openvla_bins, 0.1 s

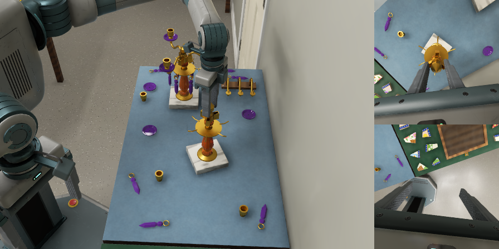R -260 180 725, -1 70 71, -50 61 -61, 128. L 71 -52 1212, 0 71 71, 47 -62 62, 40. Base. Camera 1821, 0 -71 -71

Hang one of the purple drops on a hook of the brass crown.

128 128 128 128 128 128 255 128 128 128 128 128 128 80 128 128 128
